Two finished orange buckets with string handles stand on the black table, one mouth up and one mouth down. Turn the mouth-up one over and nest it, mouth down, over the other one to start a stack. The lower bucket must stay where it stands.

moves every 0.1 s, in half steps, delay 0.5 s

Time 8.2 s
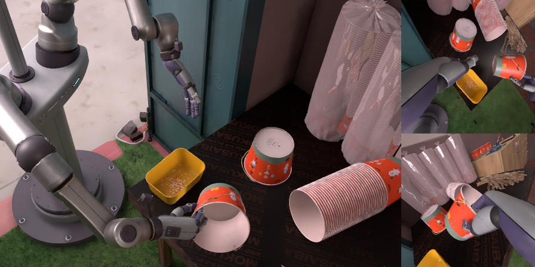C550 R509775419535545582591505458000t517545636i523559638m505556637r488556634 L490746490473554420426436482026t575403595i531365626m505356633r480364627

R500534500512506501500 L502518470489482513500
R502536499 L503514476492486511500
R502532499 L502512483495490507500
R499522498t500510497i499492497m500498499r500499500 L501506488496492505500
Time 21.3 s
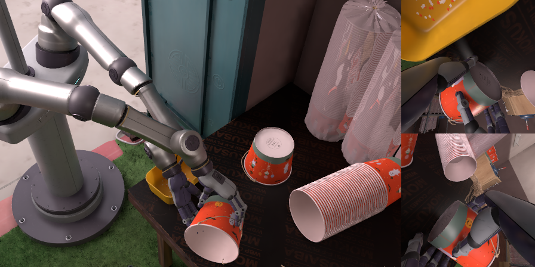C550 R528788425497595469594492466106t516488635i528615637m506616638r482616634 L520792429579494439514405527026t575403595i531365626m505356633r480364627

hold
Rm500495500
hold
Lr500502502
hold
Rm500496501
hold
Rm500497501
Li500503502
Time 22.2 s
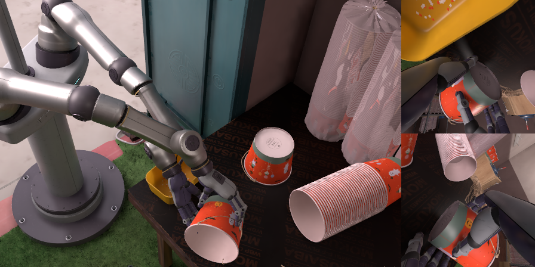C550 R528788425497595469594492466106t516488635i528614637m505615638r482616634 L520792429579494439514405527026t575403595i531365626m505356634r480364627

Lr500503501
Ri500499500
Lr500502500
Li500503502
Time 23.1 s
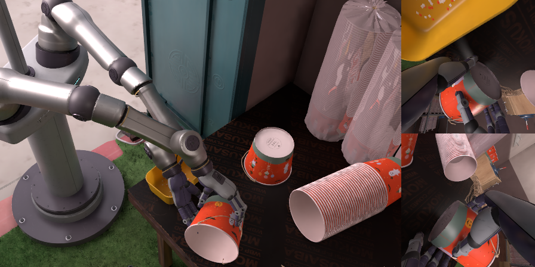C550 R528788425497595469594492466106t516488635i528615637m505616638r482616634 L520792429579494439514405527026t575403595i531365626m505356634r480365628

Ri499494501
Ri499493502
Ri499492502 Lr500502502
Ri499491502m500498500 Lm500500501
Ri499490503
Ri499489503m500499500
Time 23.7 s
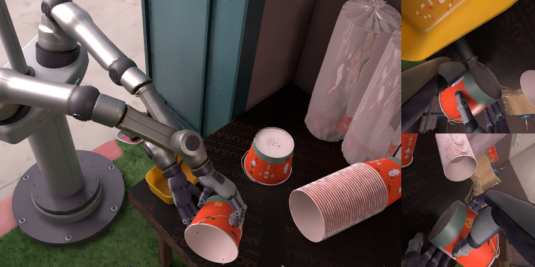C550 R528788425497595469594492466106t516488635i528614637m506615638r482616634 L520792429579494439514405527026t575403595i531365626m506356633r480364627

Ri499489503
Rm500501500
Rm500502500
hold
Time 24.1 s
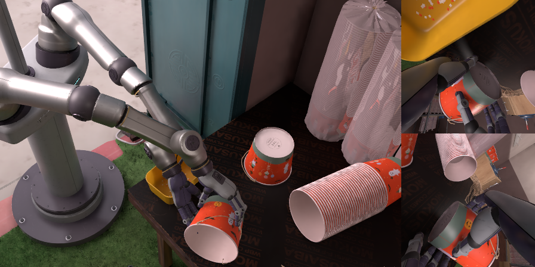C550 R528788425497595469594492466106t516488635i528611638m505614638r482616634 L520792429579494439514405527027t575403595i531364626m506356633r480364627

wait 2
Ri499492501m500501500 Li500504502r500503501
hold
Ri499493501
Rt500502500i499492502 Lr500503502
Rt501503500i499491502
Rt501505501i499491502
hold
Ri499492502 Li500504502
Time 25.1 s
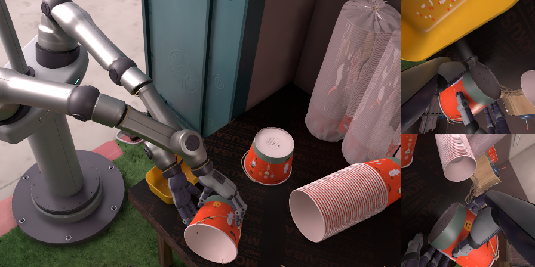C550 R528788425497595469594492466106t517487635i528608639m506616638r482616634 L520792429579494439514405527027t575403595i531364626m505356634r480364627

Rt500504501
hold
Ri499492501
Ri499493501
Ri499494501
Ri499494501
Lr500503501
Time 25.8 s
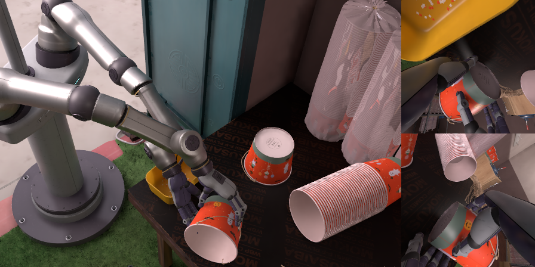C550 R528788425497595469594492466106t517489635i528609639m506616638r482616634 L520792429579494439514405527026t575403595i531365626m505356634r480364627

hold
Ri499492502
Ri499491502
Ri499490502
hold
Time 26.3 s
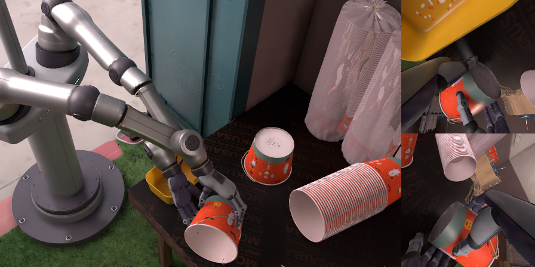C550 R528788425497595469594492466106t517490635i528610638m505616638r482616634 L520792429579494439514405527026t575403595i531365626m506356634r480364627

Ri499490502
Ri499490502
Lr500502502
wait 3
R495486498499502503500 L509472500496502497500
R495468498502502504500 L513450500498502496500
R496458500510508497500 L515442503505504488500
R496458500516514491500 L515446503513510482500m500501500
R495456498521516489500 L519448506517512477500r500504502
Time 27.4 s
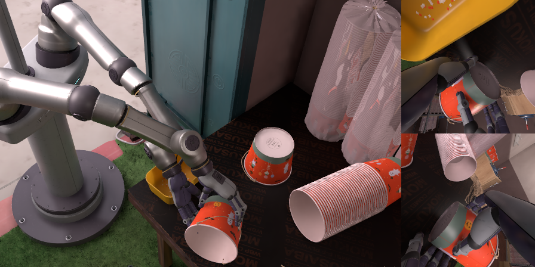C550 R528788425497595469594492466106t517490636i528609639m506616638r482616634 L520792429579494439514405527026t575403595i531365626m505356634r480364628

R495460498527516488500 L519454506520514473500i500506504
R496462500528518485500t500497500 L519454506521514471500m500502501
R496464502528518485500t500496500 L520456507522514470500
R496466502528516485500t500496500 L520456507522514470500r500504502
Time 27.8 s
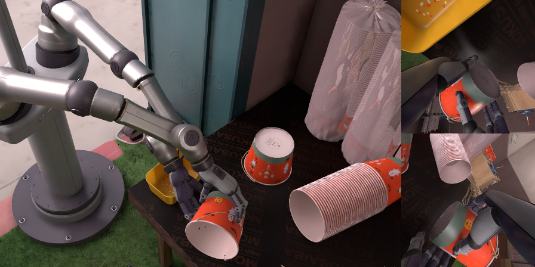C550 R528780425498596473592491462105t517491636i528610638m506616638r482616634 L521784429576492436510403524028t575403595i531364625m505355633r480363627

R496468505528514485500 L520458507522514472500r500504502
R498468508530514484500 L523456508522514472500i499507503
R500470509531514486500 L525458512523512472500r500504502
R501474511531512486500 L525460514523512472500
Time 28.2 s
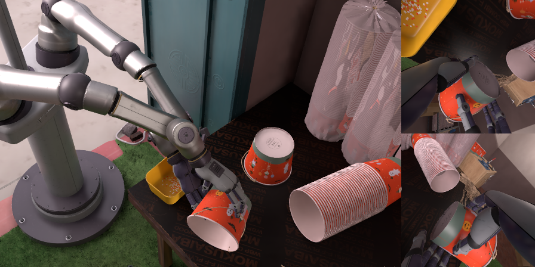C550 R529770425508599491585488449106t517490636i528610639m505616638r482616634 L524775431567491427494400507027t575403595i531364626m506356633r480364627

R502476512532512483500 L523460513523514472500m500500501
R501478515532510483500 L526460515523514472500i499506504m500499500
R503482519532510483500 L526464515523512472500
R506484520530508484500 L528466519523512472500
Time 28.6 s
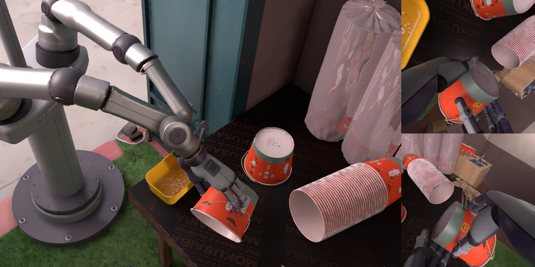C550 R530761427521597509578489438106t517488636i528609639m505616638r482616634 L527768433558493419476403491027t575403595i531364626m505356633r480364627

R505486522532508483500 L527466520524514473500r500502501
R508490527532506483500 L528468522522512474500
R509492529532506483500 L528470523524512473500i499507504
R510494535531506481500 L529474525524512473500
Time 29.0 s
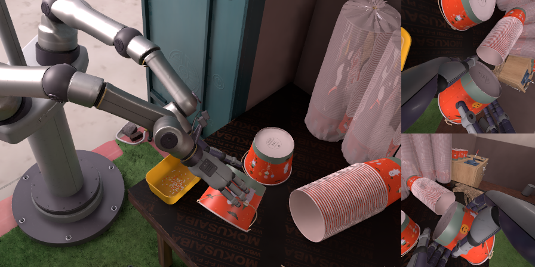C550 R531754429536589528571494430106t517488636i528608639m505616638r482616634 L532762437549499413457413476027t575403595i531364626m506356634r481365628

R512498539531504481500 L529474528524512473500
R514500543532504483500 L530478531526512472500
R518502550532502480500 L531482533526512472500
R519506549531500481500 L530486534524512473500i499508503
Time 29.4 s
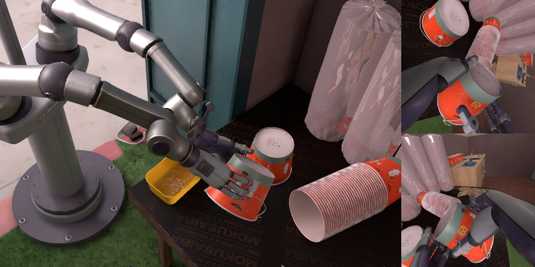C550 R534749433550575544565501424106t517488636i528607639m505616638r482616634 L537756443542508410439428466027t575403595i531364626m505356634r480365627

R520508550531500481500 L528490535522512474500r500502502
R518512554528500480500 L525494534523512476500
R517514552526498481500 L523496533522510477500i499508504
R516516551526498481500 L520500532520510478500
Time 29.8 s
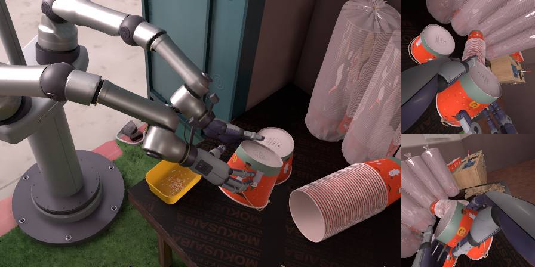C550 R537747440562555555562509422106t517488636i528607639m505616638r482616634 L544753451538518409425449458027t575403595i531364626m505356634r480365627

R513516550524498480500 L516504530519510481500i499508505r500502501
R509516543520498482500 L513506525517508482500i499509505
R507514535515498485500 L507506517513506486500i499509506
R504510525509498491500 L501506506509504491500
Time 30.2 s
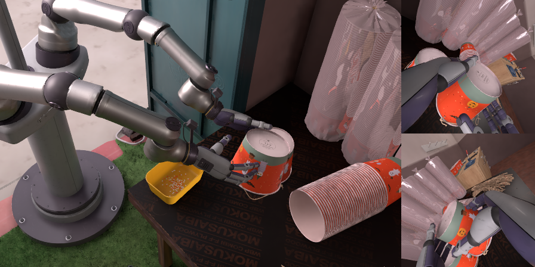C550 R541749450571534562561516422106t517488636i528606639m505616638r482616634 L551752460536528411415471456027t575403595i531364625m506356634r480364628

R502504517 L497504499i499509505r500501500
hold
hold
hold
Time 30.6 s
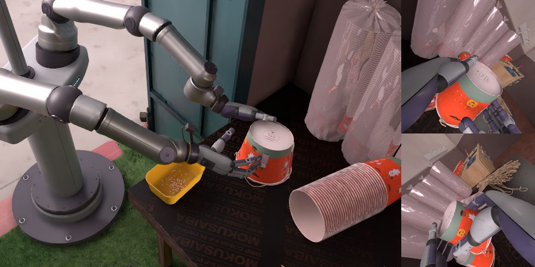C550 R543751458575515565562520424106t517488636i527605640m506616638r482616634 L555753468537535414410489457027t575403595i531364625m505356634r481365628

Lr500499500
hold
Ri500495501
hold
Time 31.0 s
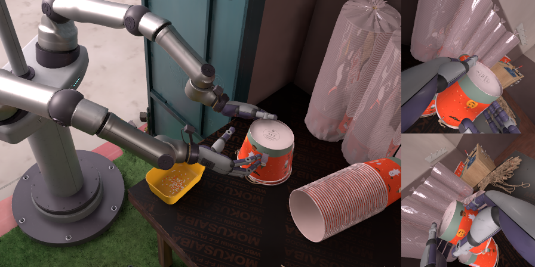C550 R544752459575512565562521424106t517488636i527605640m506616638r482616634 L556753470538536415410492457026t575403595i531365626m505356634r481365628

Ri500496501
hold
Ri500497501
hold
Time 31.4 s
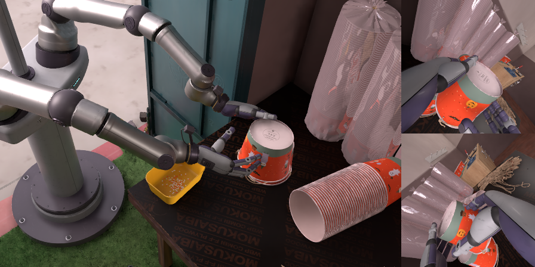C550 R544752459575512565562521424106t517488636i527605640m506616638r482616634 L556753470538536415410492457027t575403595i531365626m505356634r480364628

Ri500497500
Ri500497500
Ri500498500
Ri500498500
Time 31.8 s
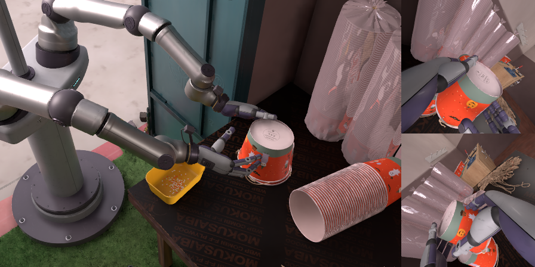C550 R544752459575512565562521424106t517488636i527606640m506616638r482616634 L556753470538536415410492457027t575403595i531365626m505356634r480364628

Ri500496501
Rm500499500
hold
Ri499495501
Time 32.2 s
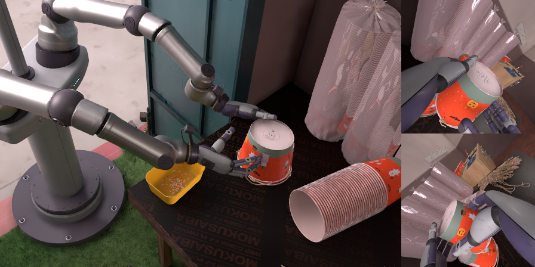C550 R544752459575512565562521424106t517488636i528607639m506616638r482616634 L556753469538536415410492457026t575403595i531365626m505356634r480364628

Rm500498500
Li499508504
Ri499495501
Ri499495501
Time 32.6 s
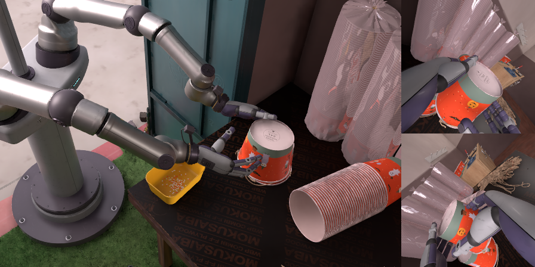C550 R544753459575512565562521424106t517488636i528608639m505617638r482616634 L556753469538536415410492457026t575403595i531365626m506356634r480364628

Ri499494501
hold
hold
Ri499494502
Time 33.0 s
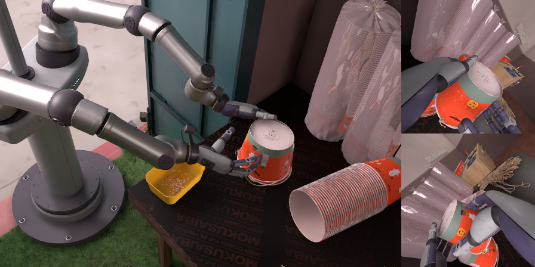C550 R544753459575512565562521424106t517488636i528607639m505616638r482616634 L556753470538536415410492457027t575403595i531365626m505356634r480364628

Ri499494502m500501500
Ri500495501
Ri500497500
Ri500499500
Ri500501499
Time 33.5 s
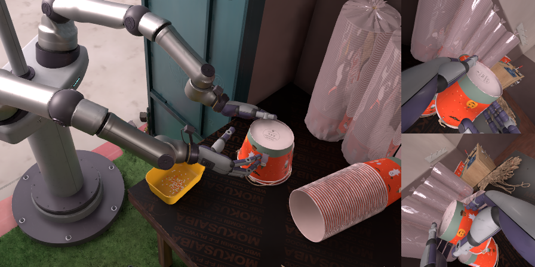C550 R544752459575512565562521424106t517488636i527606639m505615638r482616634 L556753470538536415410492457027t575403595i531365626m505356634r480364628

R506498515i500502499 L496504497
R510498527502496499500i500503499 L503504510
R517500543i500503499 L512502527
R524500557501498497500i500502499 L519502544
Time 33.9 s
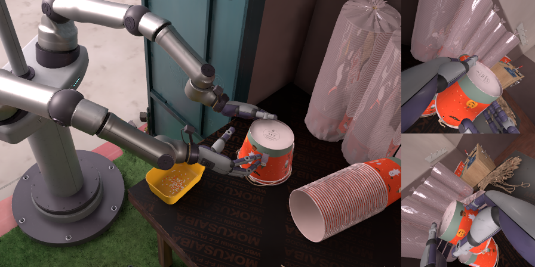C550 R544752459575512565562521424106t517488636i527605640m506616638r482616634 L556753470538536415410492457027t575403595i531364626m506356634r480364628

R529498566501498497500i500502499m500498501 L523502556502504499500
R531500570i500501499m500497501 L525504559
R530502568503498496500i500501499 L527506558503502501500
R529508566m500496501 L526512556504502500500
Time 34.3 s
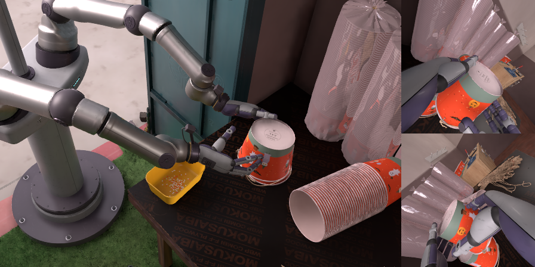C550 R544752461575511565562521425106t517488636i528610639m505617638r482616634 L557753471538536415410492457027t575403595i531365626m505356634r480364628

R523522556504498498500m500495501 L518528547
R515544537i500498501 L511550528i500506503
R508562519i500496501m500495501 L502568508500502500500
R503568510i500497501m500495500 L498574496i500505503
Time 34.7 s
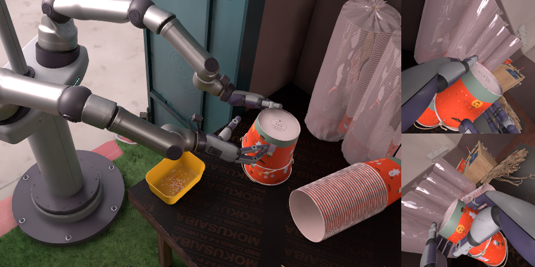C550 R550753473575511565562521425106t517488636i528614638m505618638r482616634 L562753483537536414410493458026t575403595i531366627m506356634r480364628

R501568506i500499500 L496576493
R503568505i500499501 L494576494
R503568505499500498500m500496501 L495576496
R501560506i500499500 L496568493r500500499
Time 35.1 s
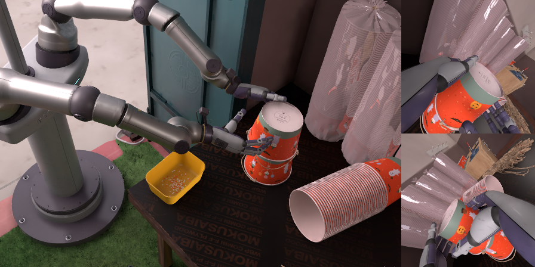C550 R554759483575509565563522425106t517488636i528614637m505617638r482616634 L567758494537538415409494458026t575403595i530366627m506356634r480364628

R502552508499502498500m500497501 L496558493i500506503
R503546510497504499500i500500499m500497501 L494550494
R501540511498504501500 L493544492
R501530511500504500500i500498501 L493536492i499508504r500501501
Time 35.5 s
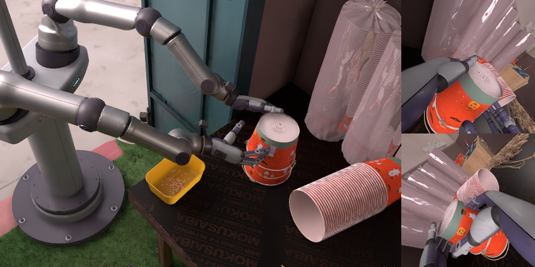C550 R555774484575509565563522425106t517488636i528612638m505615637r482616634 L568774495537538415409494458027t575403595i531365626m505356634r480364628

R501524511500504500500i500496501m500497501 L495530491
R501520511i499494502 L495524491i499509505
R501514511i499492502 L494518489i499509505r500502502
R499506512500498500500i499491502m500498501
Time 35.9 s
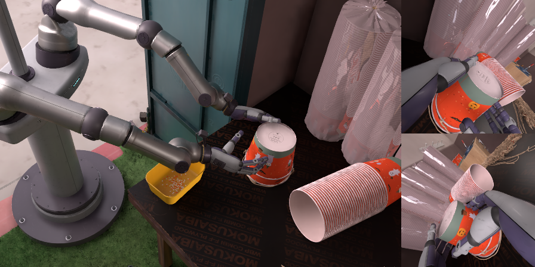C550 R555786484577509563560520423106t517488636i528612638m505615638r482616634 L568785495538537415410495458027t575403595i531363625m506356634r480363626

Ri499492502 Li499510505
Ri499492502 L493506490i499511506r500503502
Ri499492502m500499501
Lr500503501
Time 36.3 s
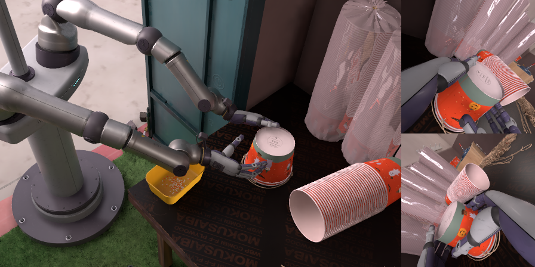C550 R556791484580510560557520420106t517488636i528611638m506615638r482616634 L568791495538537415410495457027t575403595i531363625m505355633r480363627

Li499512506
Rm500500501 Li499512506r500503501
Rm500501500
Ri499493501 Li499512506
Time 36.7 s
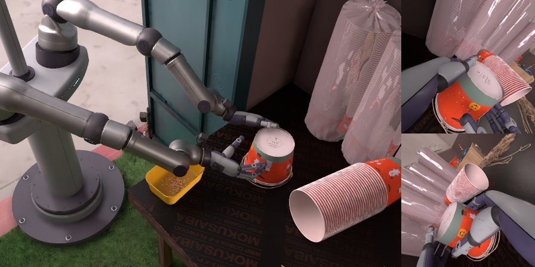C550 R556792484580510559556520420106t517488636i528609639m506614638r482616634 L568792495538537415410495457028t575403595i531363625m506355633r480363627

Ri499494501
Li499512506
Rm500500499
Ri499493501 Li499512507
hold
Ri499491502
L493506488
Lr500501501
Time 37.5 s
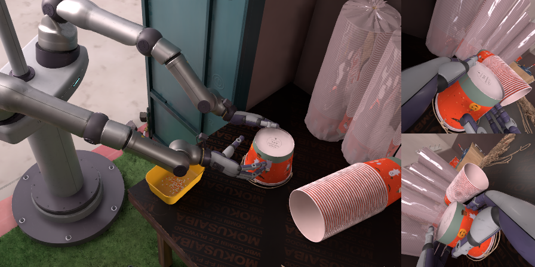C550 R556792484580510559556520420106t517488636i528609639m506616638r482616634 L568792495538537415410495457027t575403595i531364625m506355633r480365627

Li499512506
hold
hold
Li499512505
Li499512505r500501500
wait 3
Lr500500501
Lr500500501
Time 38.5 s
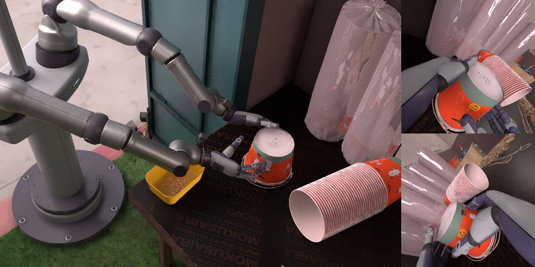C550 R556792484580510559556520420106t517488636i528608639m505616637r482616634 L568792495538537415410495457027t575403595i531365626m506355633r480365628

Lr500500501
Lr500501500
Rm500500501
Li499512506
Lr500501500
hold
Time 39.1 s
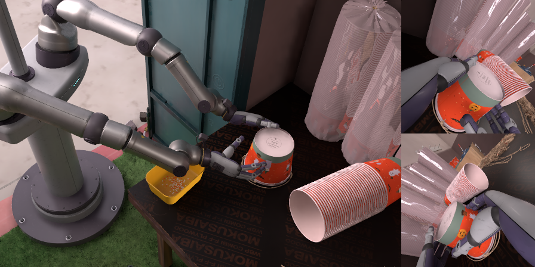C550 R556792484580510559556520420106t517488636i528608639m505616637r482616634 L568792495538537415410494457027t575403595i531365626m505355633r480364628

hold
Rm500499500 Li499512507
hold
Li499513507
hold
Lr500501501
hold
Lr500501501
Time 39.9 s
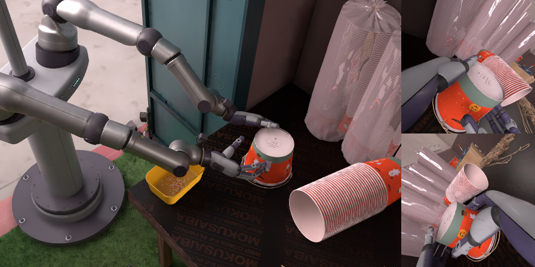C550 R556792483580510559556520420106t517488636i528608639m505616638r482616634 L568792495538537415410494457027t575403595i531364625m505355633r480364627

Li499514506
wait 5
Rm500499499
R498498513 L496506488i499513507
R493496504504498503500 L503504496501498502500
R488496495505502504500 L510504501502494504500
R484496488502504504500m500500501 L512504505502494504500
R483496484501504502500m500501501 L512502509501494502500i500505502r500499500
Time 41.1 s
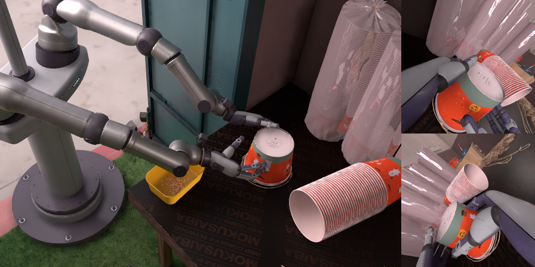C550 R556792483580510559556520420106t517488636i528608639m505616638r482616634 L568792495538537416410494457027t575403595i531365626m505355633r480364627

R476496486i500503500 L508494514501492502500i500499500
R468490492503498501500i501512498 L500484516502490504500i501491495
R458476502503496501500i501513497 L489464517503490505500i501489494
R453460510502494499500i501510497 L480444518506492506500
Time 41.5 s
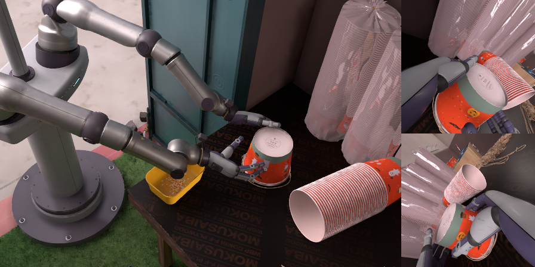C550 R555792483581510558555522419105t517488636i527604640m505615637r482616634 L570791496541538417411494454023t575403595i530372630m506355633r480365628

R451438515502492499500 L475424516505496504500
R457422517502492499500 L469416510i500498499
R465414519502492499500 L465414503501500502500
R469412519502492499500 L462412498500500500500
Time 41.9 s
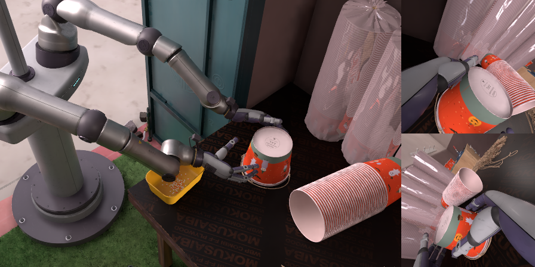C550 R548790480582510557553524419106t517488636i528608639m505616638r482616634 L571790499546540420415493447023t575403595i530371630m505355633r480364628

R471410518501494497500 L458416493
R473414517501494497500 L455424488499502498500
R473424517502494499500 L456434485
R476440515 L460452485500504500500
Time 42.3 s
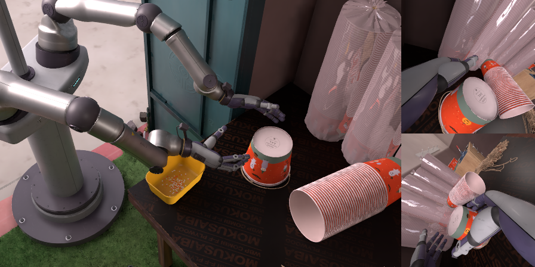C550 R538776483579509560557525422106t517488636i528615637m505616638r482616634 L565774502548542423417492444026t575403595i531365626m505355633r480364628

R482456512500496500500 L468466488
R487472509 L476478490
R493488504 L488490495
hold
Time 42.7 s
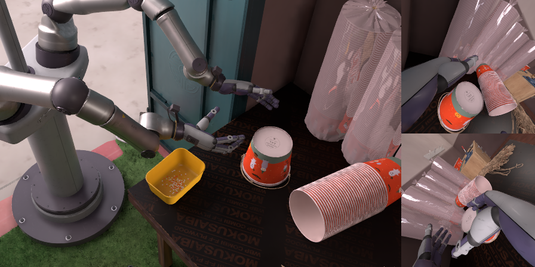C550 R532757487577508564560525424106t517488636i528615637m505616638r482616634 L556756501548541423417492445027t575403595i531365626m506355633r480364628

hold
hold
R500500500
hold
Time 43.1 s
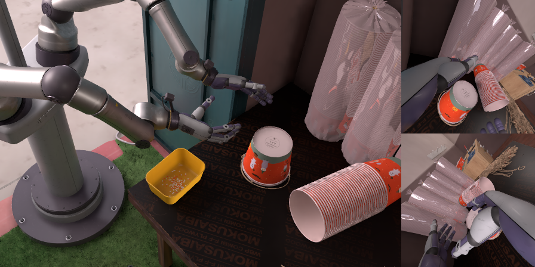C550 R528749489575508565562525425106t517488636i528615637m506616638r482616634 L550750498547542422416492446027t575403595i531365626m506355633r480364628

hold
hold
hold
hold
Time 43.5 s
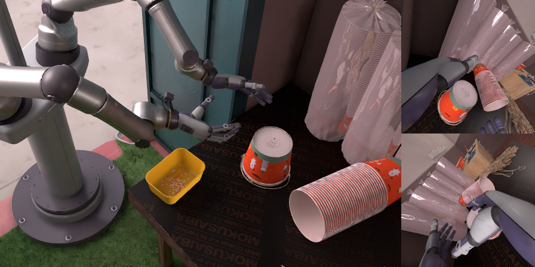C550 R528749489575508565562525426106t517488636i528615637m506616638r482616634 L549750498547542422416492446027t575403595i531365626m505355633r480364628

hold
hold
hold
hold
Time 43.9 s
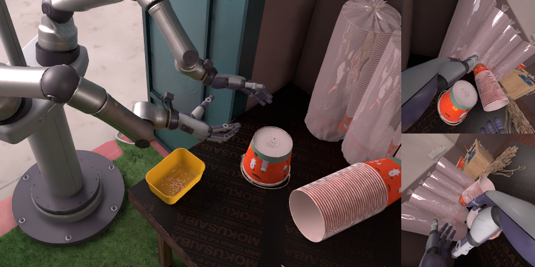C550 R528749489575508565562525426106t517488636i528615637m505616638r482616634 L550750498547542422416492446027t575403595i531365626m505355633r480364628

done
